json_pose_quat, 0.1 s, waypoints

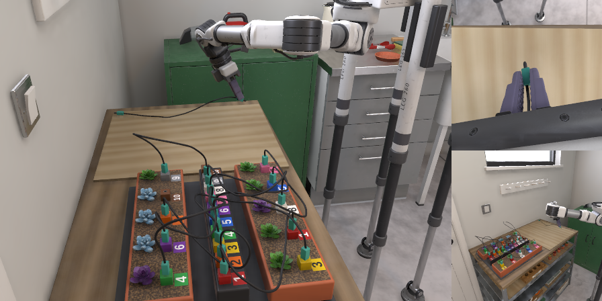R 571 -118 113, -39 14 -91, 6 99 13, 11. Base. Camera 1076 1047 609, -32 -81 -48, -93 37 -1
{"arm": {"position": [0.571, -0.118, 0.113], "rotation": [0.203, -0.014, -0.977, -0.069], "gripper": 0.011}, "base": [0.000, 0.000, 0.000]}

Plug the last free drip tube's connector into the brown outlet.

{"arm": {"position": [0.589, -0.092, 0.124], "rotation": [0.161, 0.006, -0.984, -0.074], "gripper": 0.000}}
